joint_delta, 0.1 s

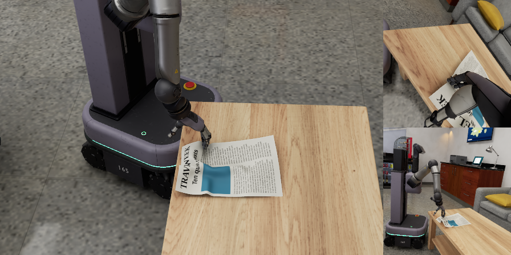R joints 142 12 -32 123 -110 32 50, 350 -297 474, -28 -12 -95, 78 54 -30, 81, tips 13 -10 103, 17 89 104, 3 90 105, -11 90 102. Torso joints 365. Camera 1108 -1379 1699, -42 61 -67, 85 53 -5

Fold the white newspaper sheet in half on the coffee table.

R478523517491521479474500t500500500i499500500m500500500r500500500
